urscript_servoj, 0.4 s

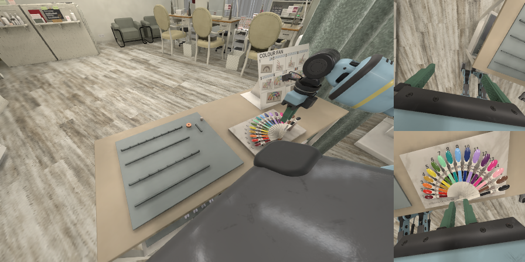R joints 140 110 -99 114 88 -101 11, 297 -583 131, -2 -1 -100, -12 -99 1, 19. L joints 146 59 -84 114 -67 108 -120, 422 287 301, 0 0 -100, 0 -100 0, 110. Torso joints 345. Base. Head -37 47. Camera 197 -49 485, 54 -41 -73, -61 -79 0
servoj([2.4383, 1.9131, -1.7252, 1.9852, 1.5279, -1.7652, 0.1941]) # right
rq_move(210) # right
servoj([2.5439, 1.0294, -1.4736, 1.9924, -1.1658, 1.8896, -2.1008]) # left
rq_move(0) # left
set_torso([0.345])
set_base([0.000, 0.000, 0.0000])
set_head([-0.6520, 0.8200])

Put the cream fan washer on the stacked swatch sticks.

servoj([2.4328, 1.9349, -1.7132, 1.9813, 1.5208, -1.7735, 0.1673]) # right
rq_move(255) # right
servoj([2.5444, 1.0290, -1.4736, 1.9923, -1.1657, 1.8904, -2.1005]) # left
set_base([0.000, 0.000, -0.0001])
